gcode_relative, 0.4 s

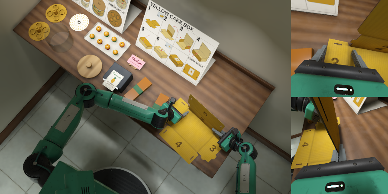R 643 -342 55, 25 81 -53, 96 -29 -1, 1. L 675 -132 17, 67 -23 -70, -29 -96 3, 80. Base. Camera 201 -279 1670, 25 19 -95, 49 -87 -5

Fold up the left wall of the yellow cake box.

T1 G91 G1 X0.0 Y0.0 Z0.0 A0.0 B0.0 C0.0 S0.0
T2 G91 G1 X-0.6 Y-0.3 Z14.9 A0.0 B0.0 C0.0 S79.0
